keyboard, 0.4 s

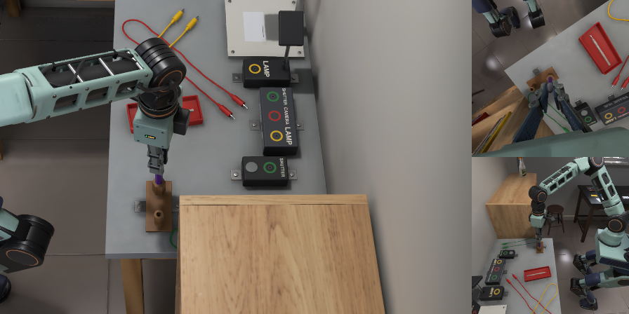R -42 1238 748, 0 100 0, 23 0 97, 13. Camera 1356, 7 85 52, 100 -8 0

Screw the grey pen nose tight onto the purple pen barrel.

> s1 e48 x13
